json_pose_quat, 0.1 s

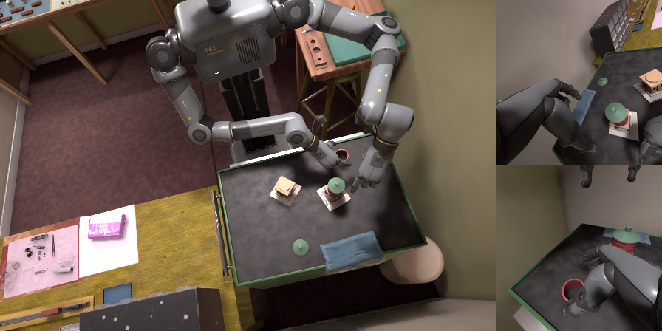R 453 268 78, -18 60 -78, 98 15 -11, 55, tips 17 -2 124, 28 94 125, 6 44 75, -13 40 67. L 604 261 234, -4 -4 -100, -79 62 1, 57, tips 17 4 124, 28 -96 125, 6 -44 75, -13 -41 66. Base. Camera 872 -15 1167, -41 -5 -91, 25 95 -17
{"right": {"position": [0.453, 0.268, 0.078], "rotation": [0.282, -0.626, -0.705, -0.176], "gripper": 0.055, "thumb": [0.017, -0.002, 0.124], "index": [0.028, 0.094, 0.125], "middle": [0.006, 0.044, 0.075], "ring": [-0.013, 0.040, 0.067]}, "left": {"position": [0.604, 0.261, 0.234], "rotation": [0.025, 0.438, -0.899, 0.008], "gripper": 0.057, "thumb": [0.017, 0.004, 0.124], "index": [0.028, -0.096, 0.125], "middle": [0.006, -0.044, 0.075], "ring": [-0.013, -0.041, 0.066]}, "base": [0.000, 0.000, 0.000]}

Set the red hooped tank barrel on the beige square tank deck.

{"right": {"position": [0.452, 0.270, 0.064], "rotation": [0.282, -0.626, -0.708, -0.169], "gripper": 0.050, "thumb": [0.017, 0.002, 0.124], "index": [0.028, 0.091, 0.125], "middle": [0.006, 0.044, 0.076], "ring": [-0.013, 0.041, 0.067]}}
